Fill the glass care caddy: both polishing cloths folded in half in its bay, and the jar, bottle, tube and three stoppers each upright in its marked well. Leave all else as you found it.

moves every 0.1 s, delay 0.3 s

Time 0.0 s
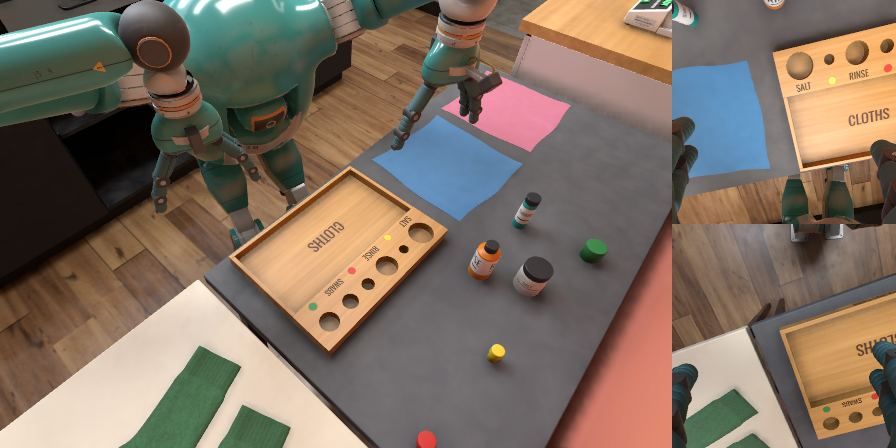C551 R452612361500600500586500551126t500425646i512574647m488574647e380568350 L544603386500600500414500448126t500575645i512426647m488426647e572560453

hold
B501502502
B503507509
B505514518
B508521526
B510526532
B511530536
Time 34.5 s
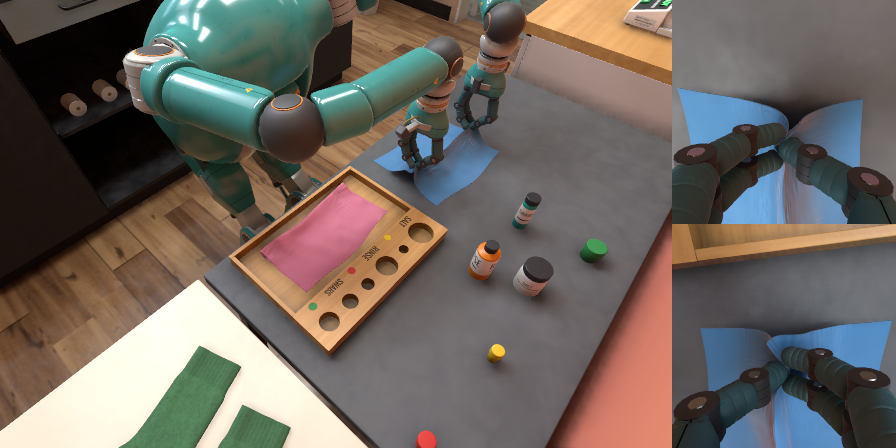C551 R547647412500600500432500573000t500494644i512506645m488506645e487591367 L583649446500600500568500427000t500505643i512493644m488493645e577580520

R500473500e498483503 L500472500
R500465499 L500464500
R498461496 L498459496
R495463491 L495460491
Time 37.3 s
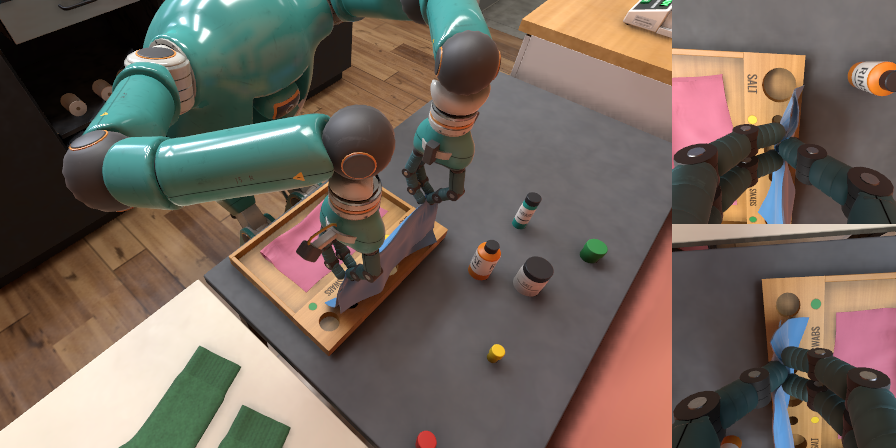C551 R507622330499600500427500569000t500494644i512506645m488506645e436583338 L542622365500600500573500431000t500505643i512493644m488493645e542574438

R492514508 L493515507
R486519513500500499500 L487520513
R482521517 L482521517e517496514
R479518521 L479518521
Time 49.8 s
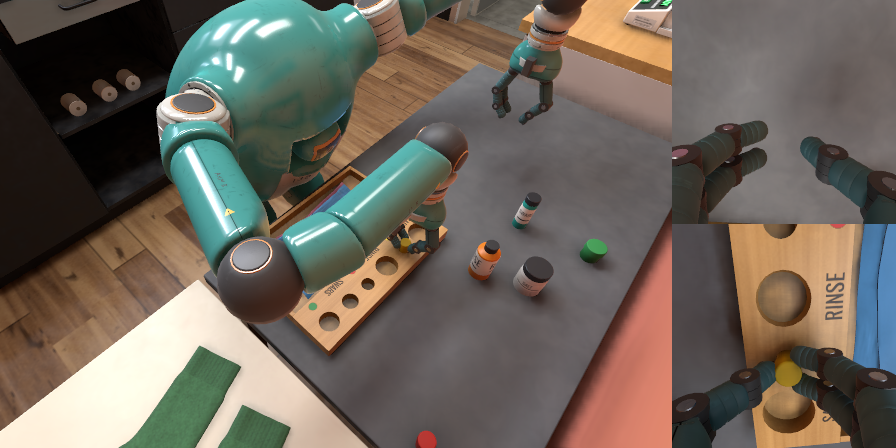C551 R535649360495600503427494569009t500487644i512513646m488513646e483595308 L595626426500600500574500433024t500521646i512480647m488480647e594577500

R500509500500486500500
R500509499500497501500
R499508499500511501500
R499508499500518500500
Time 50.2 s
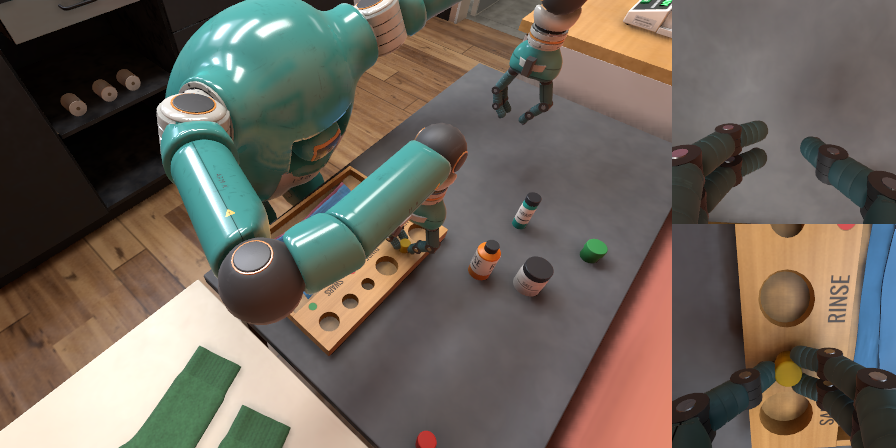C551 R535650360495600503421494561008t500487644i512513646m488513646e483596308 L595626426500600500574500433024t500521646i512480647m488480647e594577500

R499508499500517500500
R500508499500504500500e500501500
R500508500500491501500t500521490m500479491e501501500
R500508500500491501500t500522488i500482492m500480491
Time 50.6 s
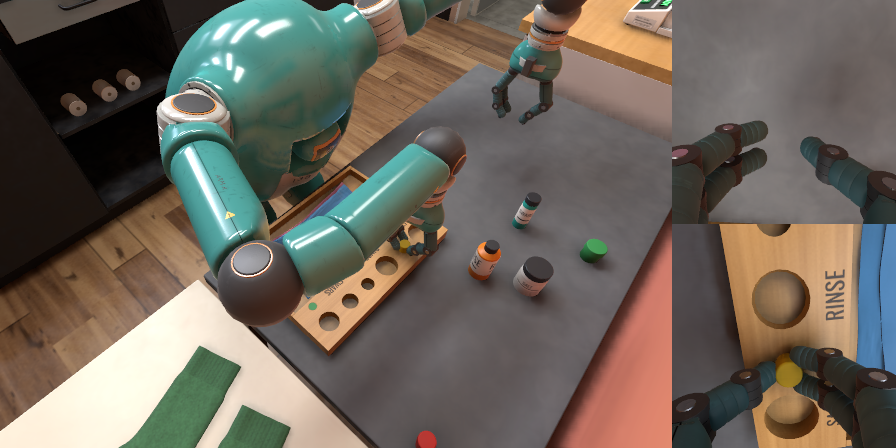C551 R535651360496600504434494575008t500488644i512512645m488514646e482596308 L595626426500600500574500433024t500521646i512480647m488480647e594577500

hold
R499508499500499500500
hold
hold
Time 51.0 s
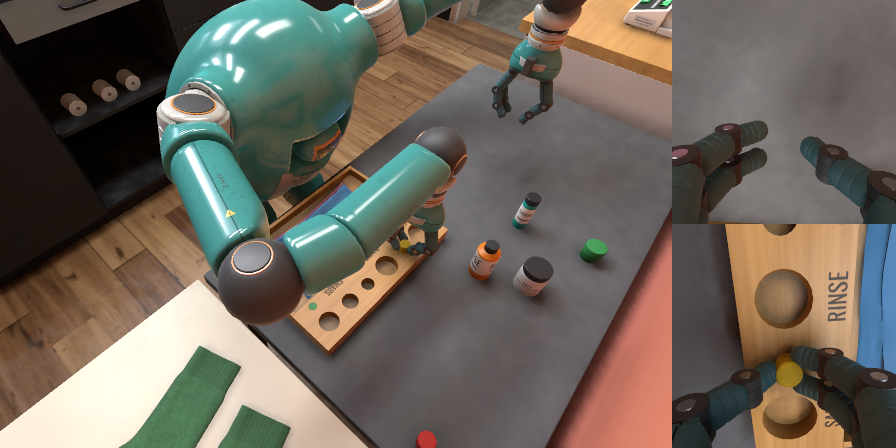C551 R535651360495600504428494569008t500488643i512513645m488513646e483595308 L595626426500600500574500433024t500521646i512480647m488480647e594577500

R499504500t500517492i500486494m500485494
R499501500t500506498i500495499m500495499
R500501500t500499500i500501500m500501500
R500501499t500498500i500502500m500502500
Rt500497500i500503500m500503500
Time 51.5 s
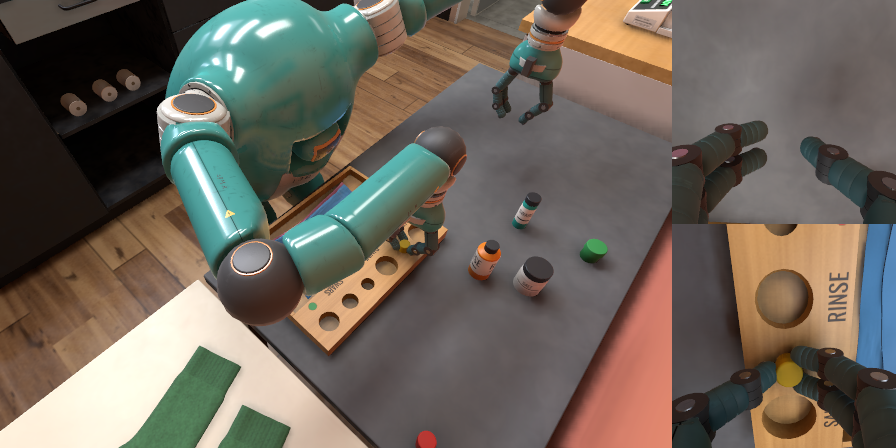C551 R535650360495600504427494568009t500487644i512513646m488514646e482595308 L595626426500600500574500433024t500521646i512480647m488480647e594577500

Rt500497500i500504500m500504500
Rt500490501i500509500m500509500
Ri500510500m500510500
Ri500506500m500507500
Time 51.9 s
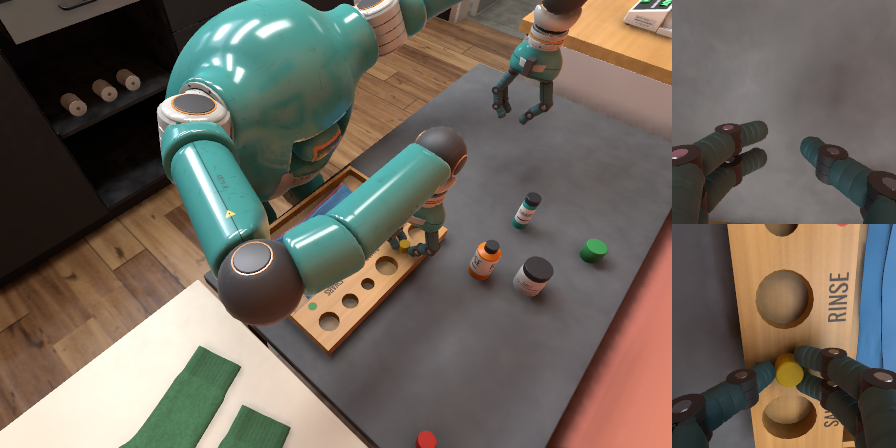C551 R535651360495600504427494568016t500484644i512517646m488517646e482595308 L595626426500600500574500433024t500521646i512480647m488480647e594577500

R500500500t500494501m500503500
R500493499t500487501i500507500m500507500
R500485496t500486501m500506500
R500482483t500493500
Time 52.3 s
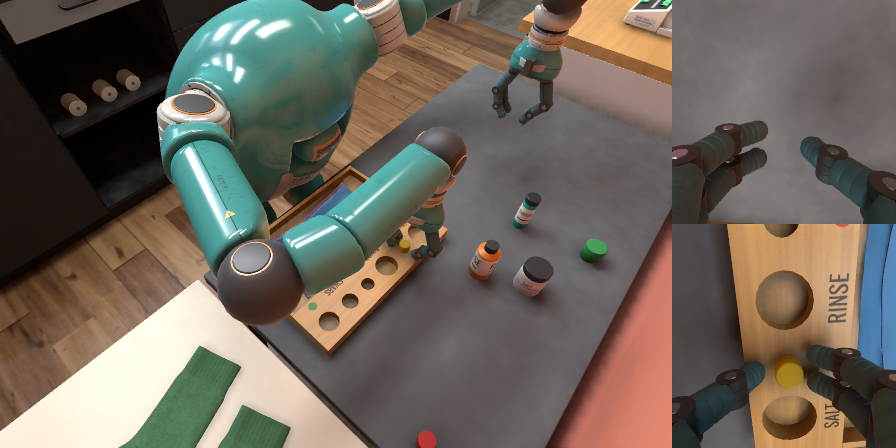C551 R535650360495600504427494568032t500476645i512525646m488526646e482595308 L595626426500600500574500433024t500521646i512480647m488480647e594577500

R499482468t500499500
R498487456499500499500t500502500
R499494450t500502500
R499499447499500499500e475498492
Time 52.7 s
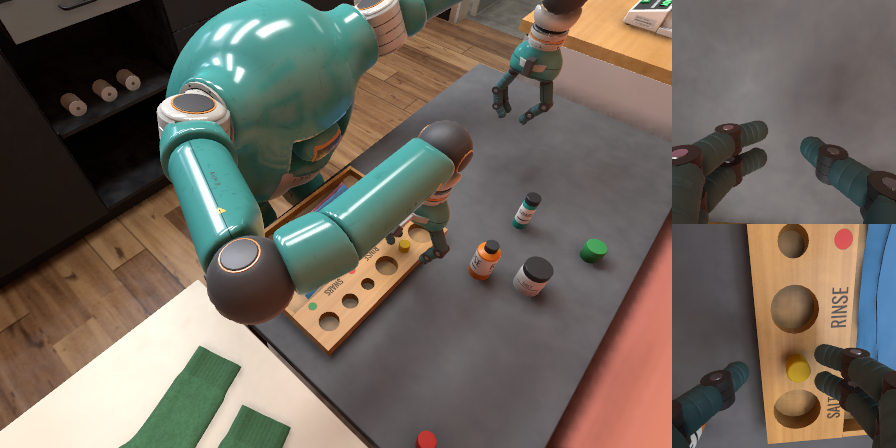C551 R535643352495600504427494568049t500465645i512531646m488531646e478592306 L595626426500600500574500433024t500521646i512480647m488480647e594577500

R498501447
R498500447498500499500
R498500447 L500500500
R498501448
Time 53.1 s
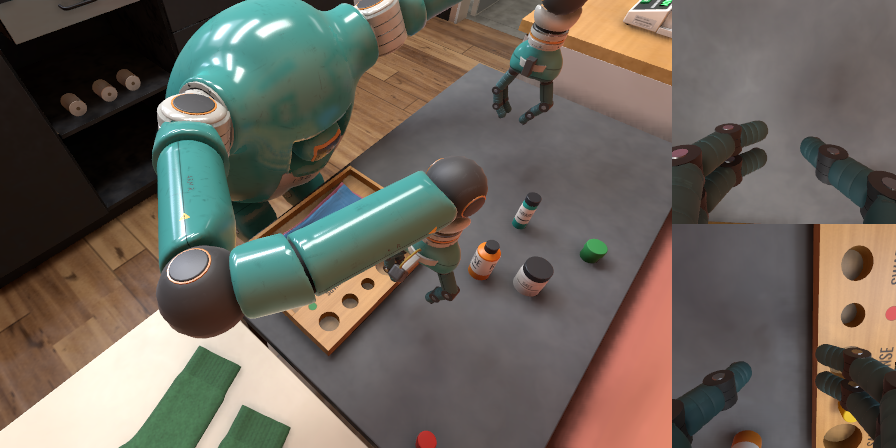C551 R535642330497600503427495568048t500467645i512531646m488531646e467592303 L595626426500600500574500433024t500521646i512480647m488480647e594577500

R498501447498500499500
R498500448
R498500448498500499500e498498499
R498502451
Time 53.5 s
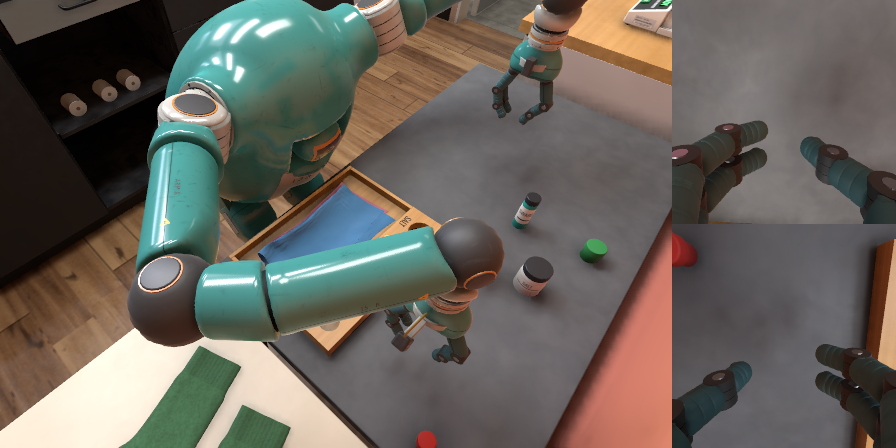C551 R534642306498600502427497568047t500467645i512531646m488531646e461593301 L595626426500600500574500433024t500521646i512480647m488480647e594577500

R498504455
R499508467499500499500
R500510480
R500508490
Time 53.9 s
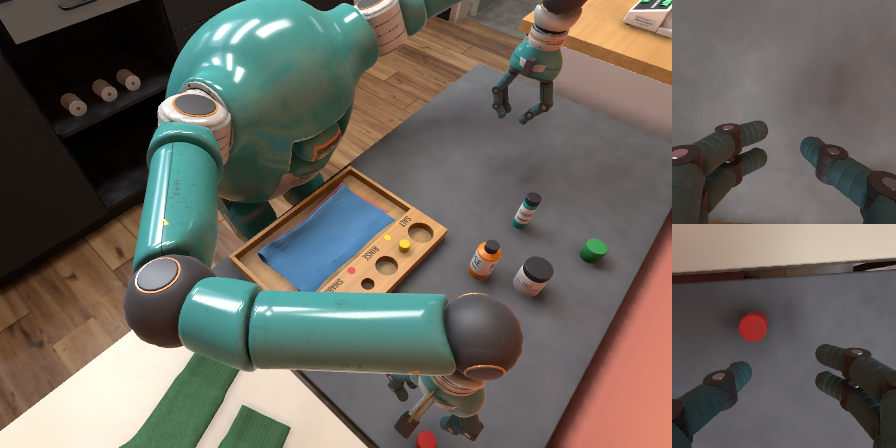C551 R533642284499600501427499568047t500467645i512531646m488531646e462594301 L595626426500600500574500433024t500521646i512480647m488480647e594577500

hold
hold
hold
R502505502t500502500i500498500m500498500
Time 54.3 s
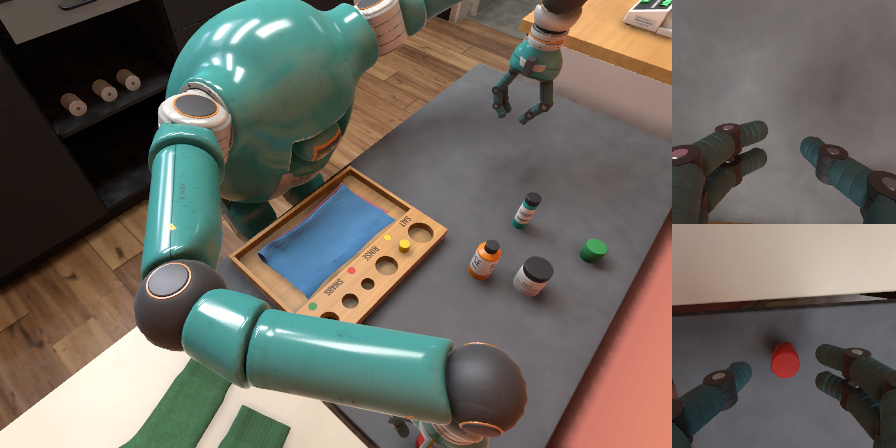C551 R533645279500600500427500568047t500467645i512531646m488531646e463595301 L595626426500600500574500433024t500521646i512480647m488480647e594577500

R505511503t500505500i500496500m500495500
R504514503
R502513501t500505500i500496500m500495500
R501508501t500505500i500496500m500495500
Rt500505500i500496500m500495500
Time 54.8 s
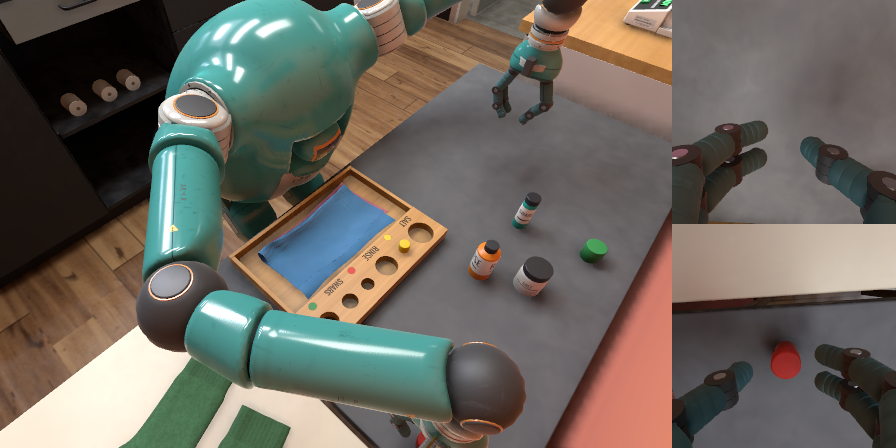C551 R535648279500600500427500568042t500470645i512529646m488529646e463597301 L595626426500600500574500433024t500521646i512480647m488480647e594577500

Rt500505500i500496500m500495500
Rt500505500i500496500m500495500
Rt500505500i500496501m500495500
Rt500505500i500496501m500495500
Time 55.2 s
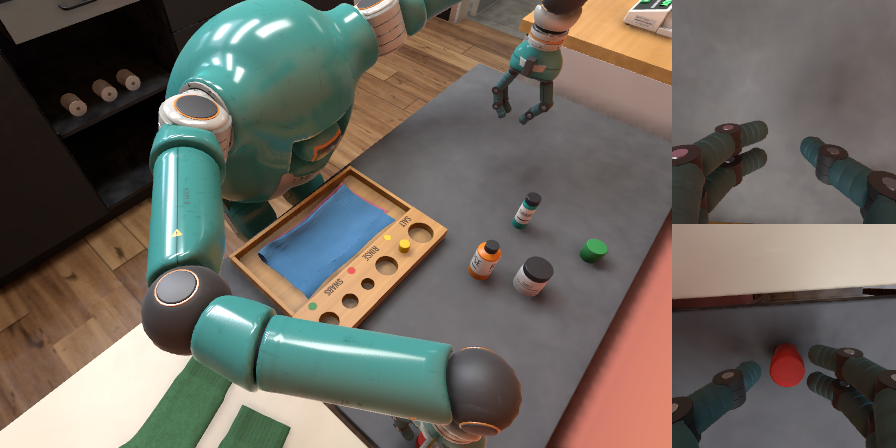C551 R535651280500600500427500569032t500476645i512525646m488523646e464598301 L595626426500600500574500433024t500521646i512480647m488480647e594577500

Rt500505500i500496500m500495500
Rt500505500i500495500m500495500
Rt500499500i500495500m500501500
Rt500501500i500499500m500499500
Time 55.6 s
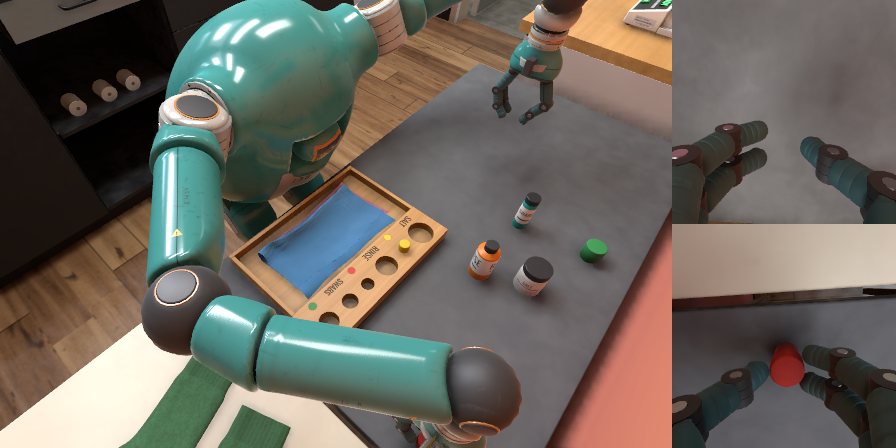C551 R535651280500600500427500569021t500481645i512521647m488518647e464598301 L595626426500600500574500433024t500521646i512480647m488480647e594577500

R500499500t500511495i500493497m500492497
R500494502t500520491i500487494m500485494
R498487506t500517492i500488495m500487495
R495484519t500518492i500487495m500486494
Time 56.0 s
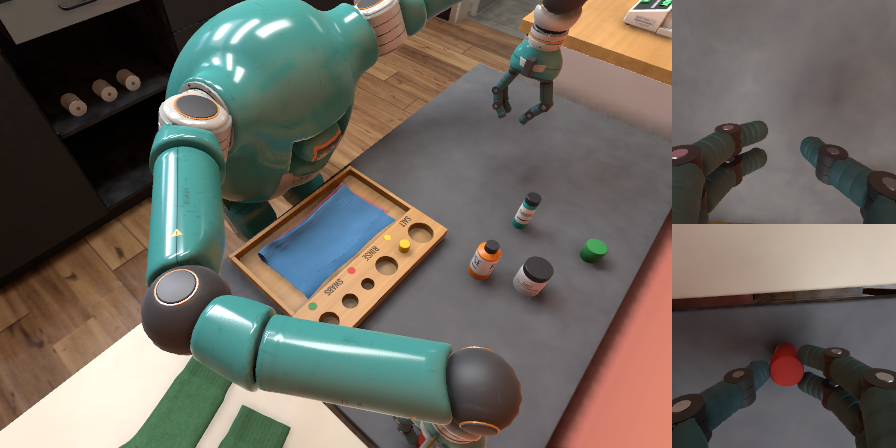C551 R535651280500600500427500569020t500481646i512518647m488517647e464598301 L595626426500600500574500433024t500521646i512480647m488480647e594577500

R492484532m500486495e485488498
R489488541t500517493
R487492545t500518492i500486495m500485495
R488494546t500521490i500484493m500483493
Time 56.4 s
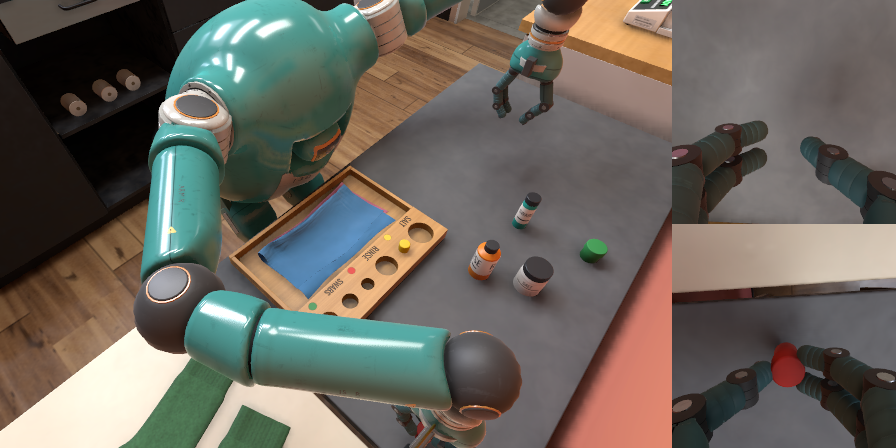C551 R533646286500600500427500568015t500484645i512517646m488516646e459594301 L595626426500600500574500433024t500521646i512480647m488480647e594577500

R488496547t500523489i500482493m500481492
R487495548t500524488i500481492m500480491
R487495547e496492501
R488495547
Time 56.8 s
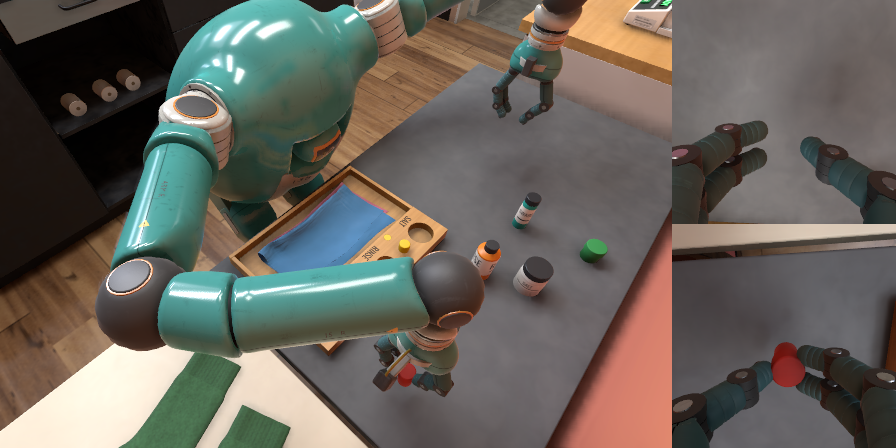C551 R528642306500600499427501568015t500485644i512517646m488516646e453592300 L595626426500600500574500433024t500521646i512480647m488480647e594577500

R488496546
R489498542502500500500
R490499537
R493503527
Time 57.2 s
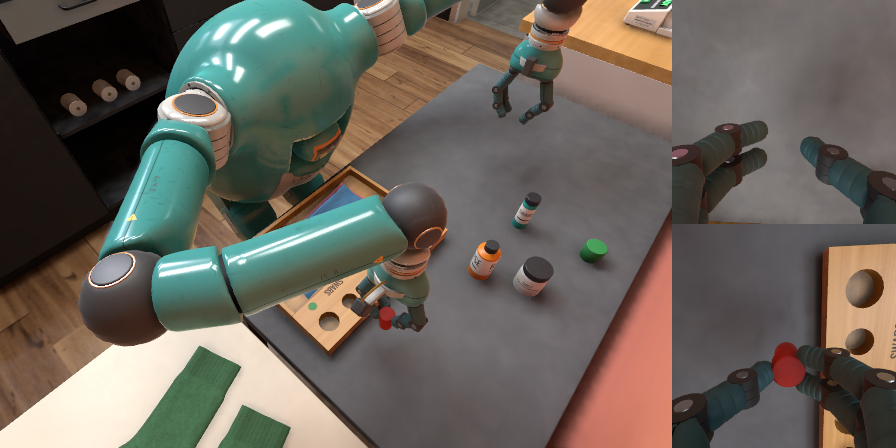C551 R522640326500600499427501569014t500485644i512517646m488516646e453590301 L595626426500600500574500433024t500521646i512480647m488480647e594577500

R496506516
R498505508
hold
hold
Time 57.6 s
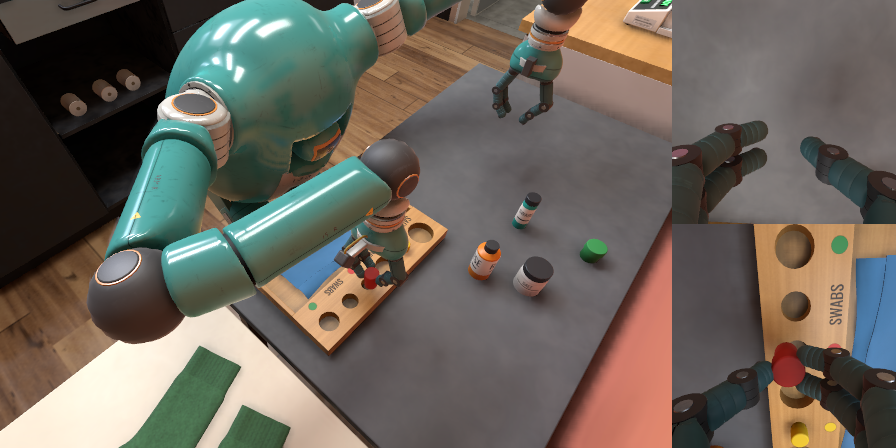C551 R518641340500600500427500569014t500485644i512517646m488516646e455590301 L595626426500600500574500433024t500521646i512480647m488480647e594577500

hold
R500504499502500502500
R501508499504500503500
R501509499
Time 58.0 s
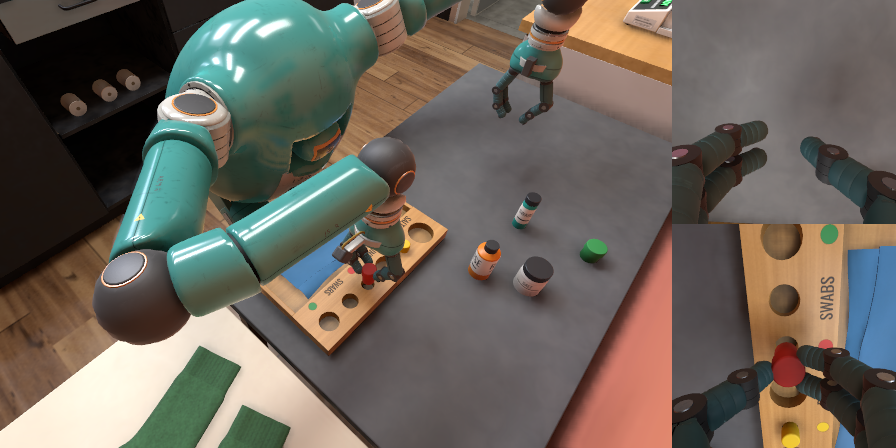C551 R517642342500600500427500569014t500485644i512517646m488516646e455590301 L595626426500600500574500433024t500521646i512480647m488480647e594577500

R500509500
R500510500
R500510500500500500500e499502500
R500509500e500501500
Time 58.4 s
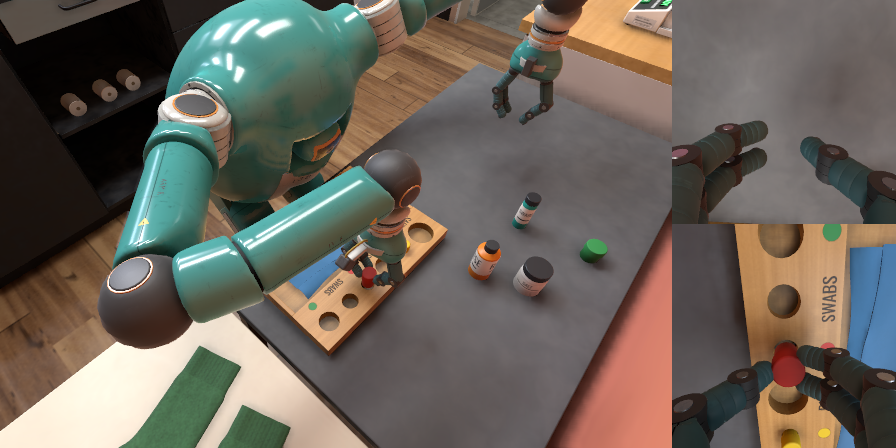C551 R517646342497600504427495568014t500485644i512517646m488516646e456592301 L595626426500600500574500433024t500521646i512480647m488480647e594577500

R500508500e500502500
R500505500
hold
hold
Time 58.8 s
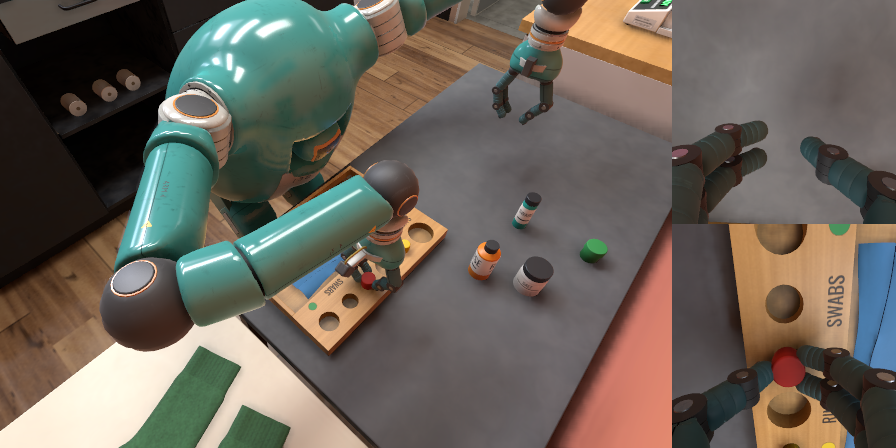C551 R518650342497600504427495568014t500485644i512517646m488515646e456593300 L595626426500600500574500433024t500521646i512480647m488480647e594577500

R500501500t500512495i500490496m500490496
R500500500t500499500i500499500m500499500
Rt500499500i500501500m500501500
Rt500498500i500503500m500502500
Rt500497500i500504500m500503500
Rt500491500i500508500m500509500
Rt500489500i500509500m500511500
R499499499t500492500i500505500m500508500 L500500499t500503500i500497500m500497500
R497494496500501500500m500503500 L503502493t500512500i500488500m500489500
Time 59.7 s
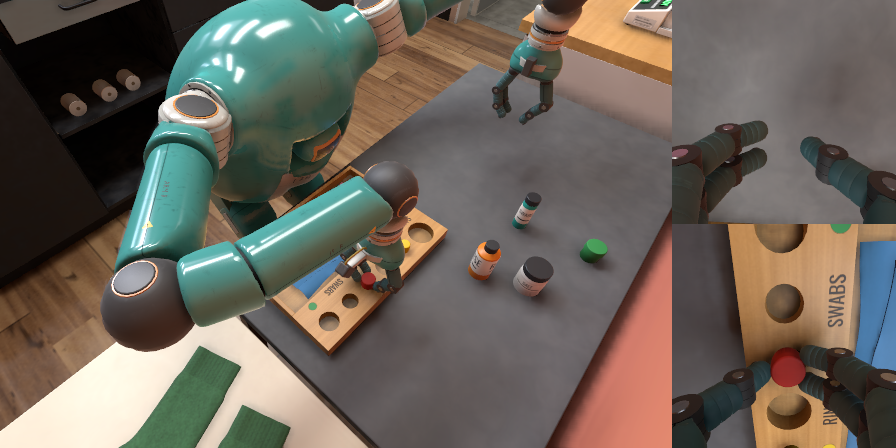C551 R518650342497600504427495569022t500481645i512521646m488519646e456593300 L595626426500600500574500433024t500521646i512480647m488480647e594577500

R493489492500502500500 L507504485t500517500i500483500m500484500
R485486483500505500500 L513507473i500486500m500486500
R475485473499508500500 L518510462e511495464
R469486466499511500500 L520511456e510494457
